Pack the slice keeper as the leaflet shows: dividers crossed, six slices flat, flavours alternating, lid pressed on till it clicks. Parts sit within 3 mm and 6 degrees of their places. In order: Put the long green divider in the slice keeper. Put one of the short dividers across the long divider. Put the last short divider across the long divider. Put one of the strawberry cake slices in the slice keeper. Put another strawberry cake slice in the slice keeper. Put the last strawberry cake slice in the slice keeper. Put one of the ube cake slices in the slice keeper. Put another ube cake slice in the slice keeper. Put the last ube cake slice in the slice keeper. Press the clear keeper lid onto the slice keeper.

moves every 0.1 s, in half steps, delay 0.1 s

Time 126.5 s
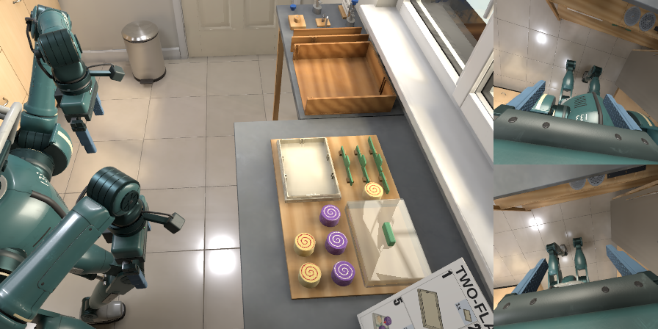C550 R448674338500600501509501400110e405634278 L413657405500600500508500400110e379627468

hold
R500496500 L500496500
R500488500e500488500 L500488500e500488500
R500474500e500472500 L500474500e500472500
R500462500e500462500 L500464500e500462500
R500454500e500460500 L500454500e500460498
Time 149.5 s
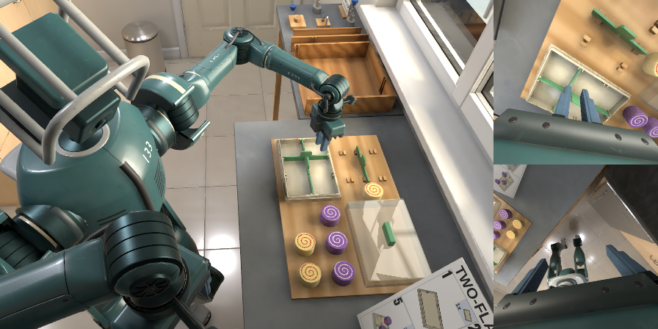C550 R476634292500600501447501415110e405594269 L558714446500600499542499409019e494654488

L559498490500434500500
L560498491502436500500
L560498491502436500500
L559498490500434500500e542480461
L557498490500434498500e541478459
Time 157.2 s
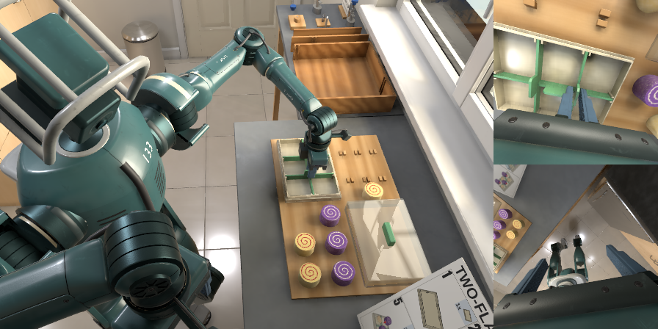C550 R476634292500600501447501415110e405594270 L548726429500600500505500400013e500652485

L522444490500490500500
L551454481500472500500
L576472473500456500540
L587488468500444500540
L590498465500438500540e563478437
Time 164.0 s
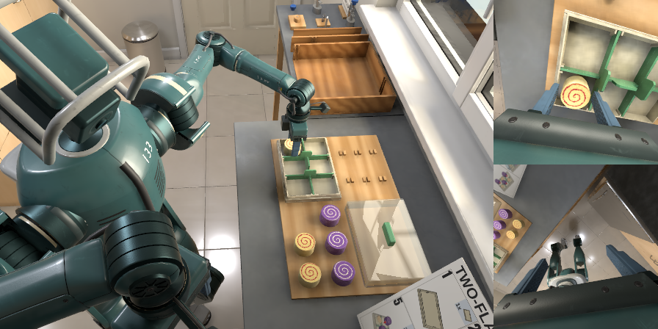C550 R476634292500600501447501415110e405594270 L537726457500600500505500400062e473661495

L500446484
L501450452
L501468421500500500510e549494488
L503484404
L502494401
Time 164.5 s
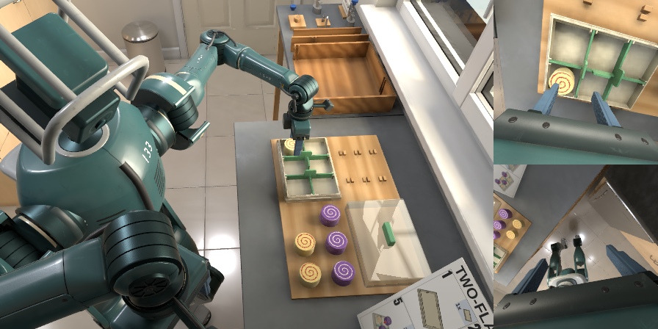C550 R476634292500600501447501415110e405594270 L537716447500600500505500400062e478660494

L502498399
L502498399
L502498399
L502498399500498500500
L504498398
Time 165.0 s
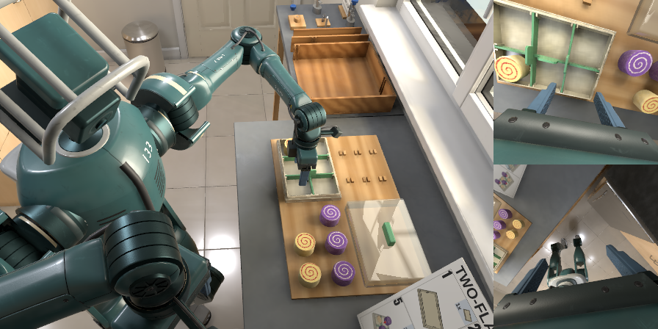C550 R476634292500600501447501415110e405594270 L538715418500600500505500400072e501652484

L504498398e576464424
L502498399
L502496399
L502498399
L505500402
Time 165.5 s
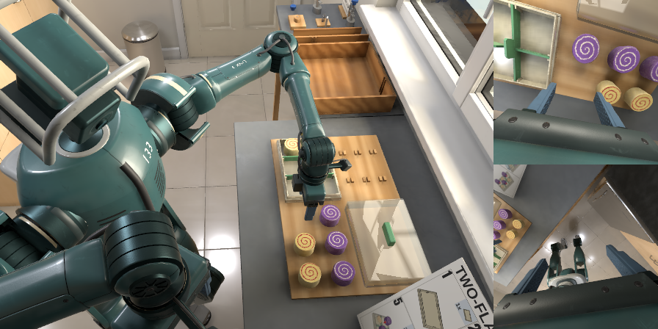C550 R476634292500600501447501415110e405594270 L539715390499600500506500400072e523643461

L503510421
L501518446
L502516475
L501510494
L500506500500500498500
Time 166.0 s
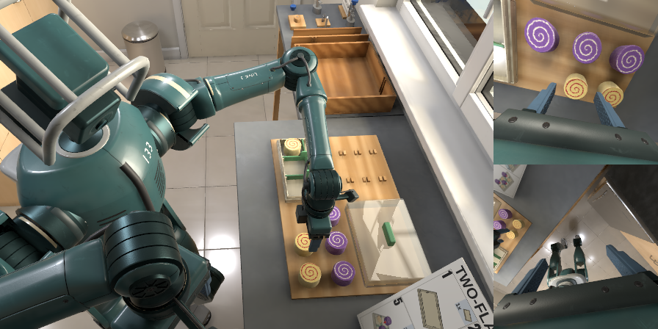C550 R476634292500600501447501415110e405594270 L539718371499600500506500400072e531642444

hold
hold
hold
hold
L496500499500498500500
L491500498500496502500
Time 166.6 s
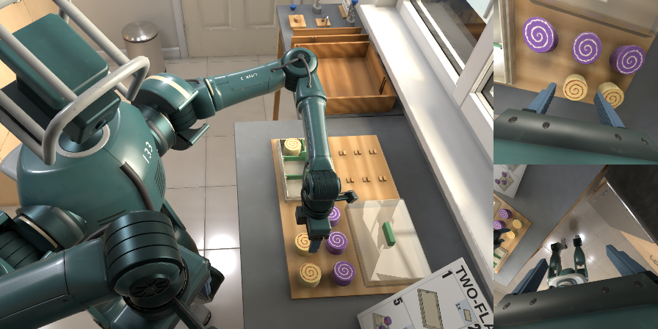C550 R476634292500600501447501415110e405594270 L539718371500600500506500400072e531642444

L491500498
L491500498
hold
hold
hold
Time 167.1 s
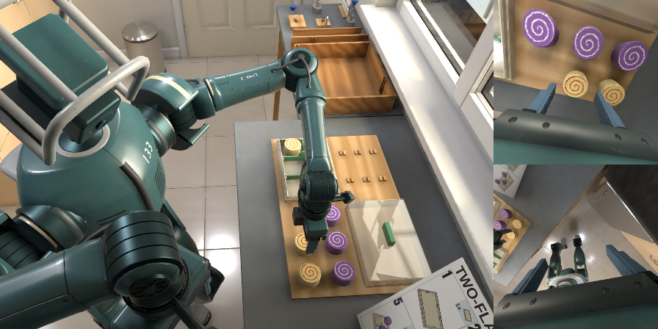C550 R476634292500600501447501415110e405594270 L537718371499600500508500400072e531642443

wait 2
L500524500
L500546500500502500500
L500544502e504512491
L500528502
L500512500
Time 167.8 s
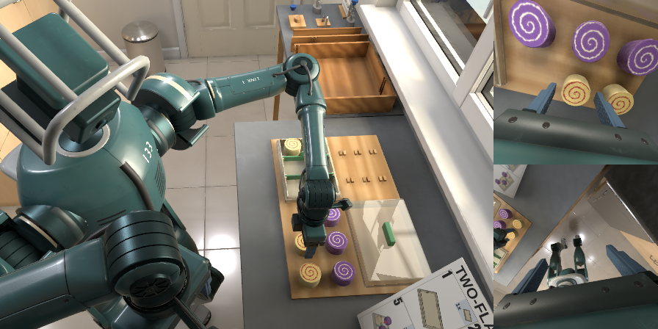C550 R476634292500600501447501415110e405594270 L537726371499600500507500400072e532645442

hold
hold
L500500500500500498472
hold
hold
hold
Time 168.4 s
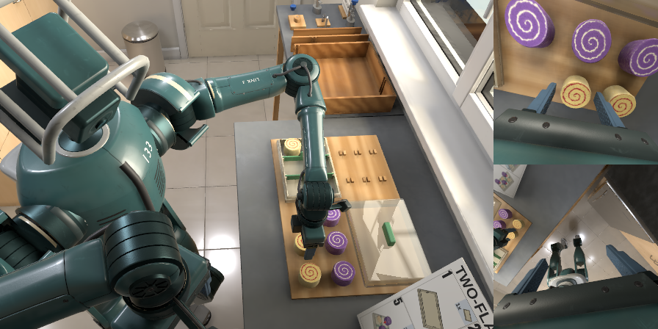C550 R476634292500600501447501415110e405593269 L537727371500600500507500400072e532645441

hold
hold
hold
hold
hold
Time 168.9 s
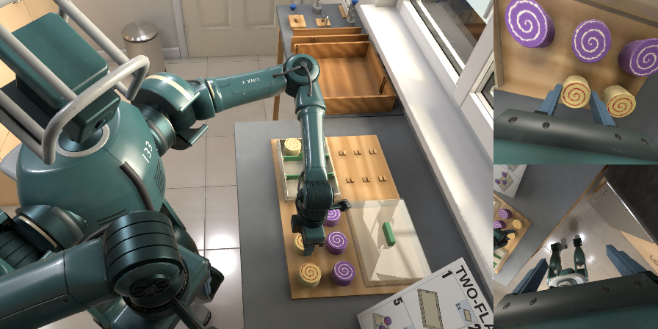C550 R476634292500600501447501415110e405593269 L537727371500600500507500400049e532645441

hold
hold
hold
L500476500
L500450502
L502426510
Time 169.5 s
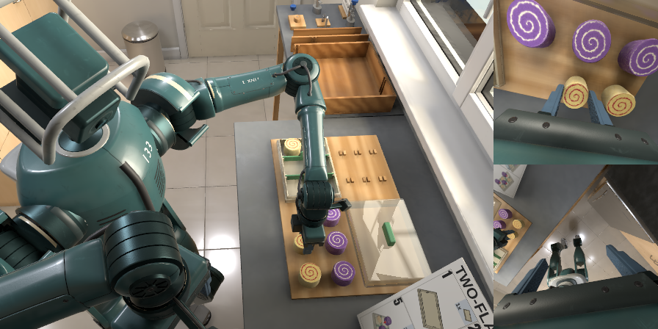C550 R476634292500600501447501415110e405594269 L537725371500600500507500400045e532644442

L506420523
L515446554500500502500
L524478581
L525494593
L525498595500502500500e454512579
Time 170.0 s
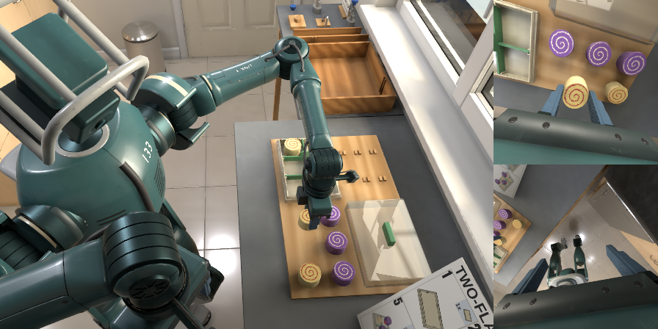C550 R476634292500600501447501415110e405594269 L540710382500600499507499400045e526641455

L527500594
L527502594
L527502594
L527500594500502500500
L528500596
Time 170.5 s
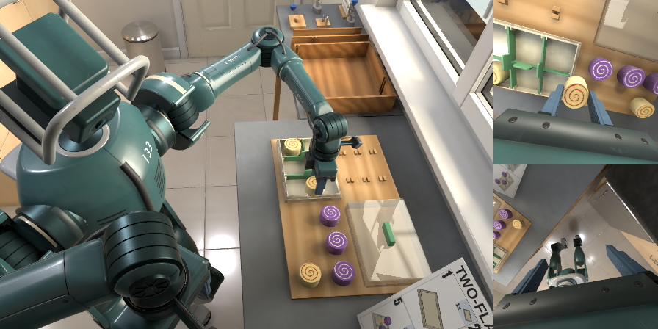C550 R476634292500600501447501415110e405594269 L548710409500600499506499400045e512646475

L527502594
L527508592
L525516586
L519530559
L510540531500502500500
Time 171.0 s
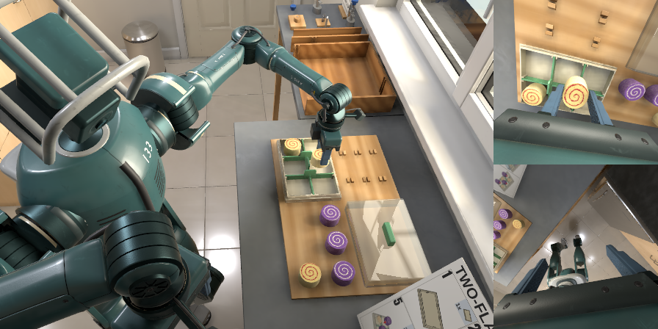C550 R476634292500600501447501415110e405594269 L555711435500600499505499400045e499652485

L502532510
L500516502
hold
hold
L500500498
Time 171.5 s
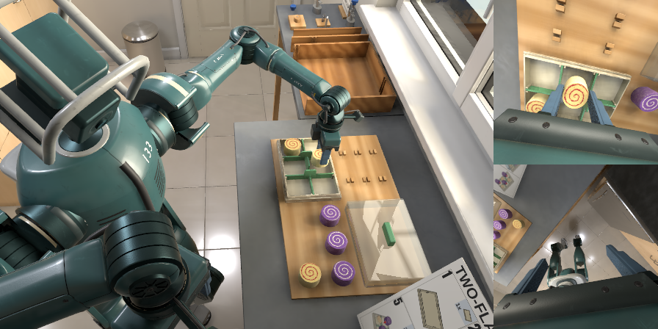C550 R476634292500600501447501415110e405594269 L557718439500600499504499400045e498652486

hold
L500500500
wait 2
L500520500502498500500
L500538498
L500534498
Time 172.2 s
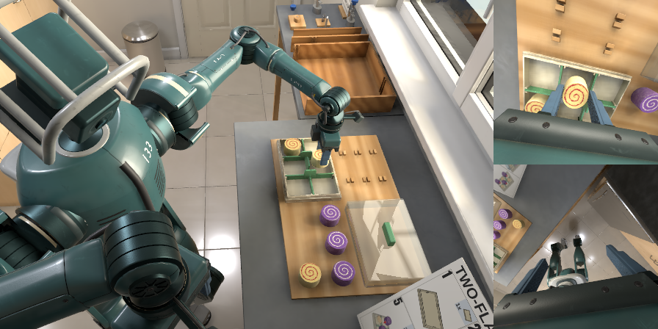C550 R476634292500600501447501415110e405594269 L557720439500600499505499400045e498652486

L500522500500500500517
L500510500
L500502500
hold
hold
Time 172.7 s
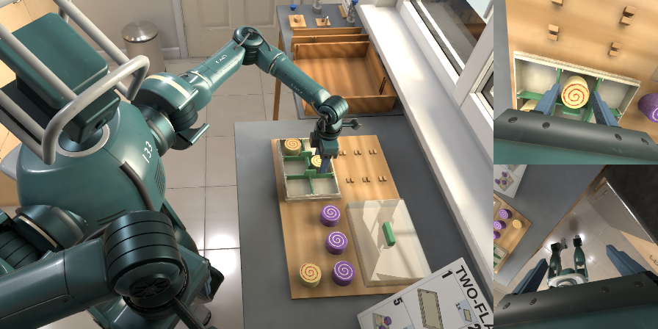C550 R476634292500600501447501415110e405594269 L557725438500600500505500400059e500652485

hold
L499472496
L498446484
L490450451500498502500
L484470417500498502510
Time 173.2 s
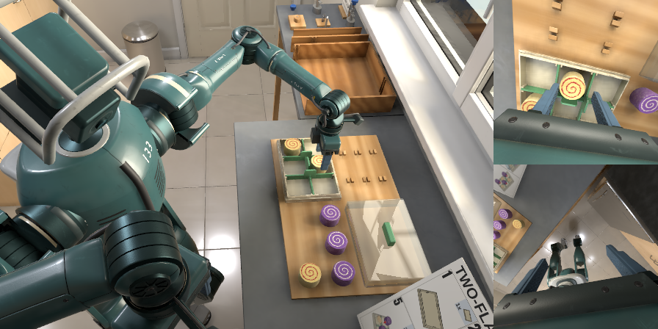C550 R476634292500600501447501415110e405594269 L556718436500600500505500400062e499652485

L481486400500498500500
Re498500500 L478496394500496500500e556474453
L478498394
L480496394500498500500
L476500395500498500500
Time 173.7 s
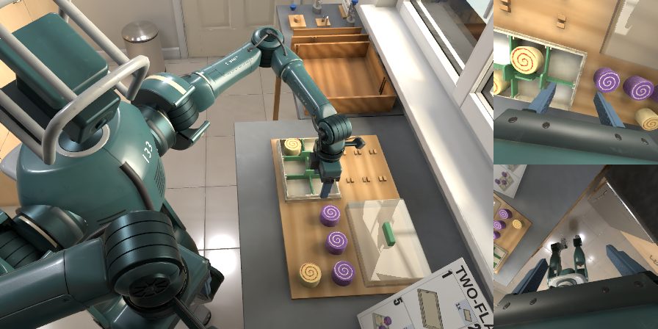C550 R476634292500600501447501415110e405593270 L550715407500600500508500400072e513646474

L478500394500496500500
L478500392e551478413
L478498394498498499500e543476409
L480498394498498499500
L480498394498496500500
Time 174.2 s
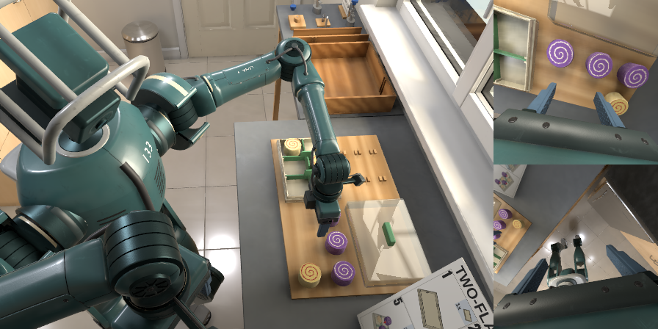C550 R476634292500600501447501415110e405593270 L545715380500600500510500401072e528640451

L480500394
L479502398500498498500
L482510420500498498500
L489518447
L496516474
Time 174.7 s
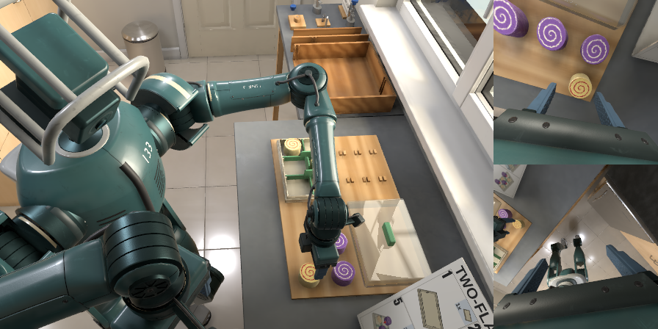C550 R476634292500600501447501415110e405593270 L539716351500600500513500401072e534640425

L500510492
hold
hold
hold
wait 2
L496526501499502502500
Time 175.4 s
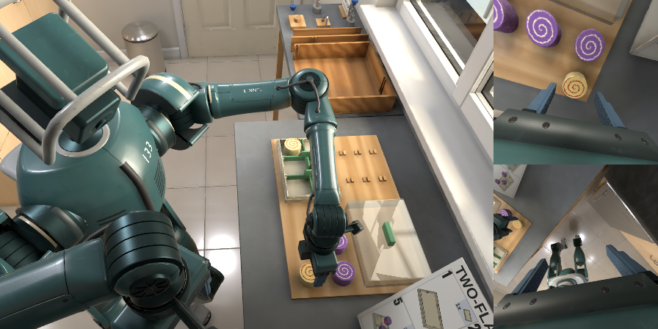C550 R476634292500600501447501415110e405593270 L538718349500600500513500401072e535641422

L494548501499506502500e502518491
L497544503
L500526502500502500500
L500514500
L500504500
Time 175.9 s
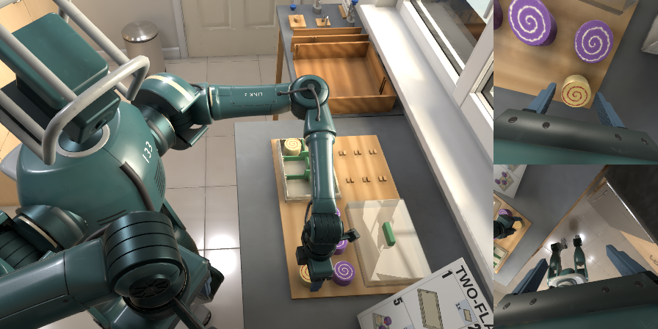C550 R476634292500600501447501415110e405593270 L538727350498600499510499401072e535645421

hold
L500498502500500500472
hold
L500500500
hold
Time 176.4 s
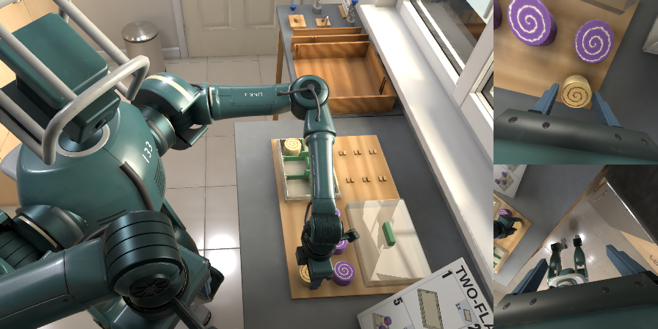C550 R476634292500600501447501415110e405593270 L538727350498600499510499401058e535645421

hold
hold
hold
hold
L500476500
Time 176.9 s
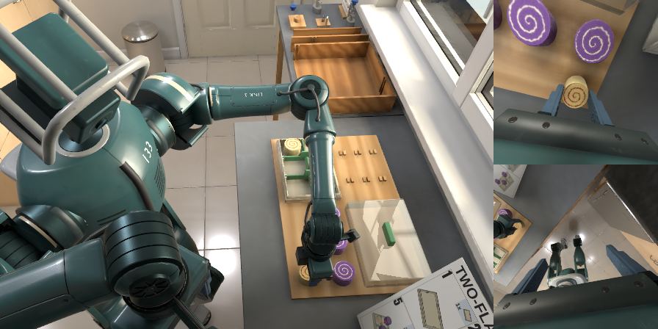C550 R476634292500600501447501415110e405593270 L538727350498600499510499401045e535645421

L500450500
L500428508
L500422525
L501444555
L500474582500502500500
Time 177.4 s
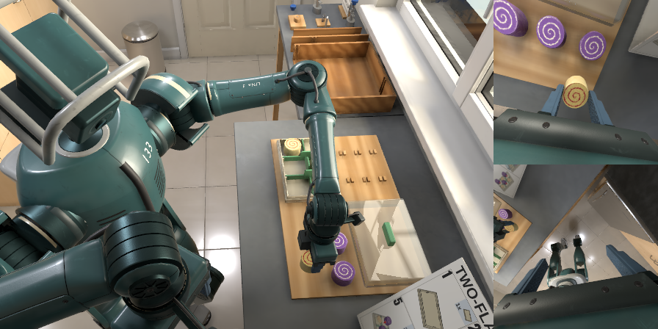C550 R476634292500600501447501415110e405593270 L538713352499600499510499401045e534639426

L501494595e481498589
L501500597e475500589
L501500597500502500500
L501500597500504500500
L501502597
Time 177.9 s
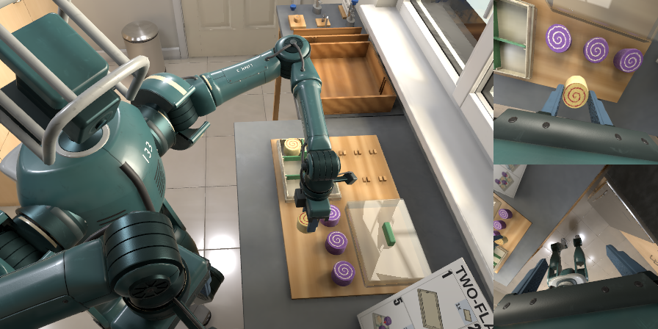C550 R476634292500600501447501415110e405593270 L538710380500600498508498400045e527639451

L501502597502502501500
L501500595
L501500595502502500500
L501506595500502500500
L501516588500502500500
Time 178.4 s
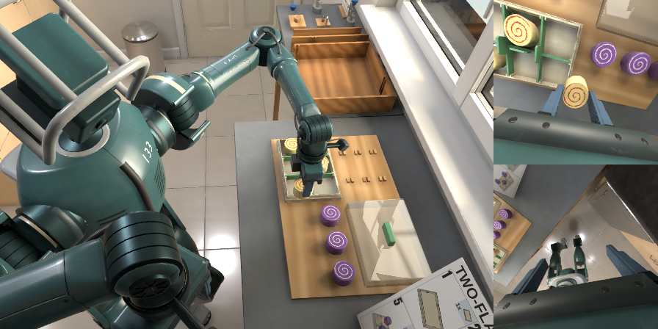C550 R476634292500600501447501415110e405594270 L538710404500600499506499400045e512646475

L501530562
L499540531502502500500
L501532512
L501518504
hold
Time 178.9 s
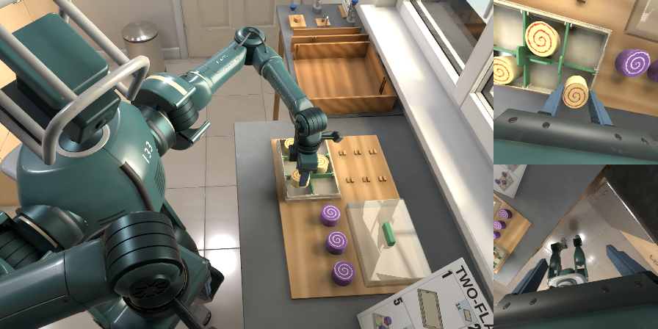C550 R476634292500600501447501415110e405593270 L539717419500600499504499400045e501652484

hold
hold
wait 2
L500520498
L500538498502498500500
L500536500
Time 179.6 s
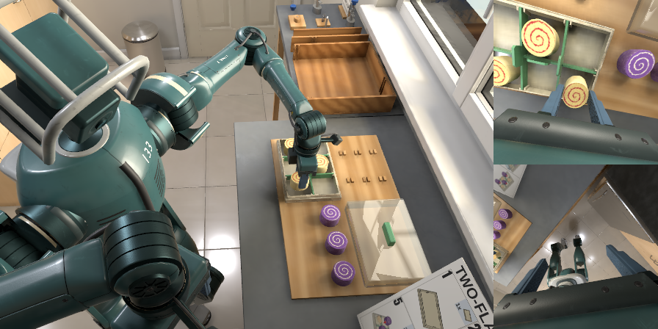C550 R476634292500600501447501415110e405593270 L539721419500600499505499400045e502652484

L500522500500500500517
L500510500
hold
hold
hold
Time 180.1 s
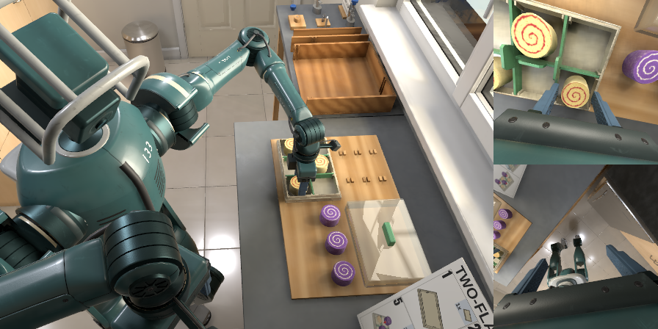C550 R476634292500600501447501415110e405593270 L539725418500600500505500400062e503652482

hold
L501472498
L508446490
L522450472500498500500
L536468454500494502510
L542484444500492502500e555470447
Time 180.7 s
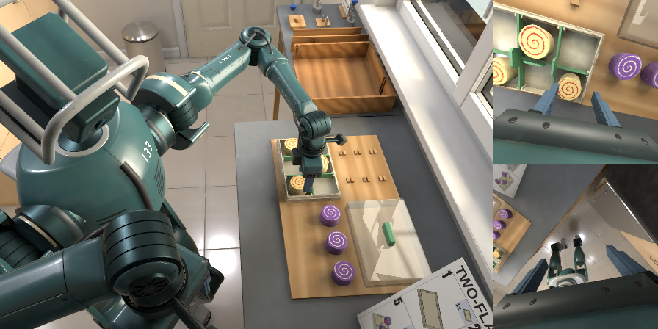C550 R476634292500600501447501415110e405593270 L542716414500600500507500400062e505650481

L545496441500492500500e556470443
L545498441500492498500e551474440
L541502442500492500500
L539510449500492500500
L530518462
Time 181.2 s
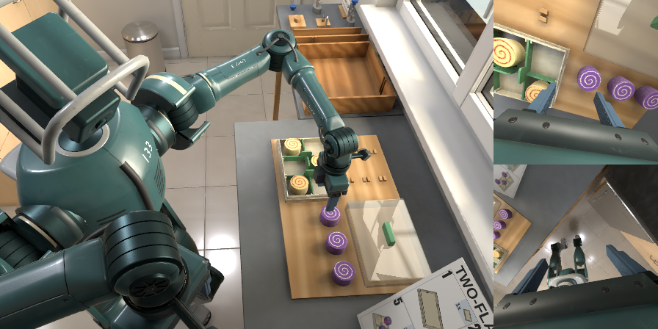C550 R476634292500600501447501415110e405593270 L554715398499600500514500401072e520643465

L518516479500498498500
L504510493
L500504500
hold
hold
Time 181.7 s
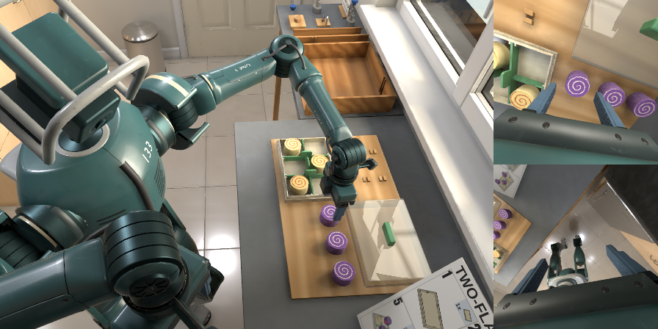C550 R476634292500600501447501415110e405593270 L557718394500600500516500401072e524643459

hold
hold
L503500495498508500500
L504500493498514500500
L503500495500510500500
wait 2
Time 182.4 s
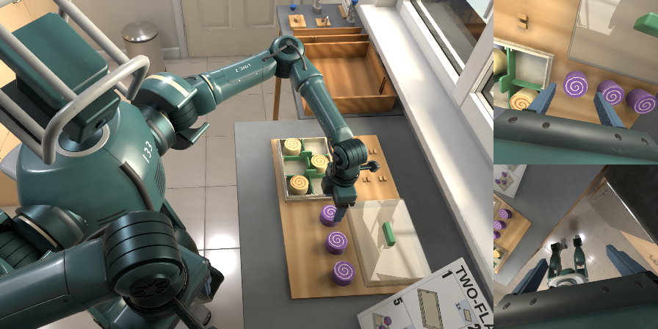C550 R476634292500600501447501415110e405593270 L558718393500600499509499400072e525643458

hold
hold
L498524500
L498546499
L500542500
L500528500
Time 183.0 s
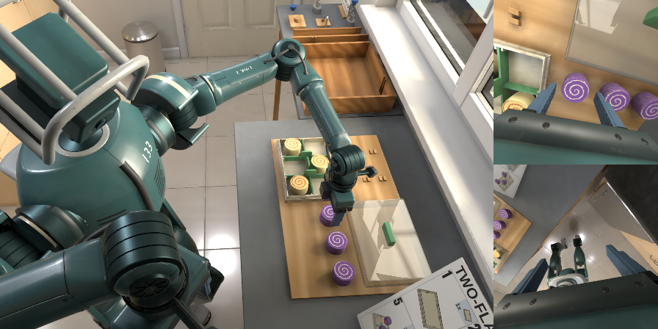C550 R476634292500600501447501415110e405593270 L557725393499600499509499400072e525645457

hold
L500504500
hold
L500500500500500500472
hold
hold
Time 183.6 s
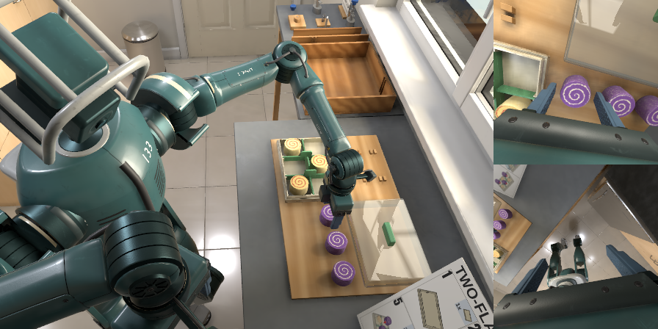C550 R476634292500600501447501415110e405593270 L557727393500600499509499400072e526646457

hold
hold
hold
hold
hold
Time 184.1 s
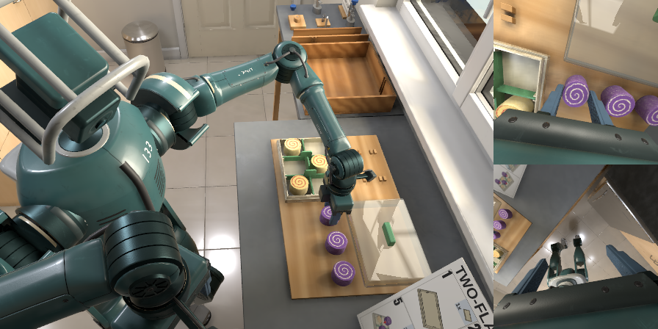C550 R476634292500600501447501415110e405593270 L557727393500600499509499400046e526646457

hold
L500476500
L500448502e494478508
L499426515
L498418533
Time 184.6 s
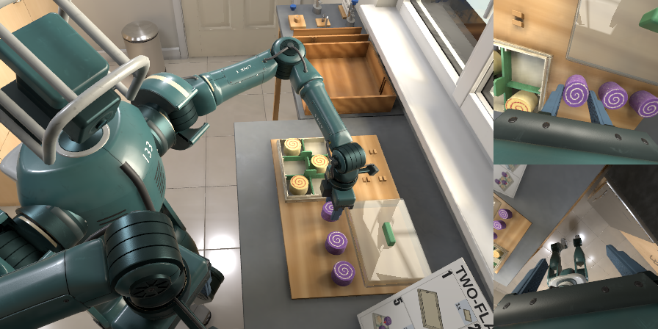C550 R476634292500600501447501415110e405593270 L558722393500600499509499400045e525644458

L497444565500500502500
L496480592
L497498606
L497500606500502500500
L497500606500504500500
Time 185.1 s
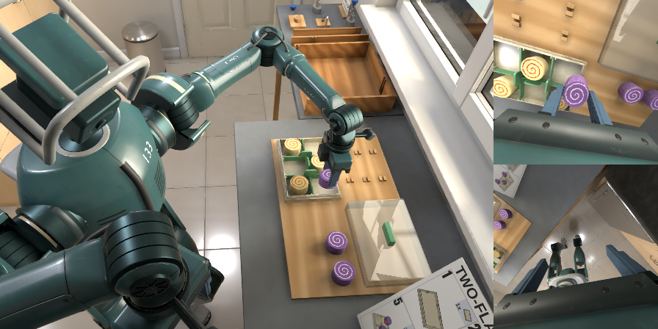C550 R476634292500600501447501415110e405594270 L557710416500600499509499400045e513645474

L495502606
L496502608500502500500
L497502606
L497508604502502500500e445532528
L497516597e452528522
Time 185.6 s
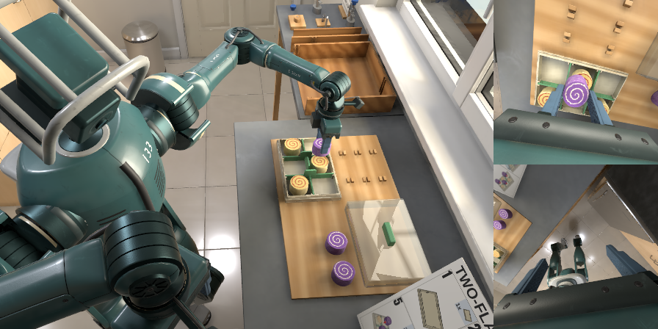C550 R476634292500600501447501415110e405594270 L556710443500600499507499400045e495654488

L498530566500502500500e472518511
L498542533
L500532510
L500518502
hold
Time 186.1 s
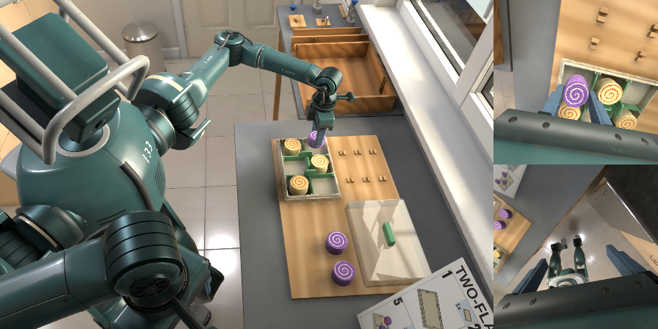C550 R476634292500600501447501415110e405593270 L555718458500600499505499400045e487658491

hold
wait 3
L501522498
L501542496502502500500
L501538498
L502522500500500500517
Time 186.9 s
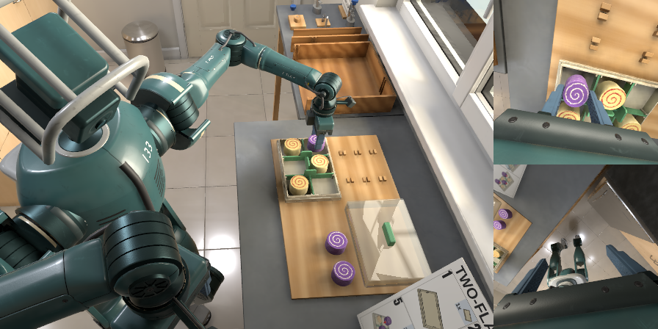C550 R476634292500600501447501415110e405593270 L555723458500600500505500400045e488658491

hold
hold
hold
hold
hold
L499472496
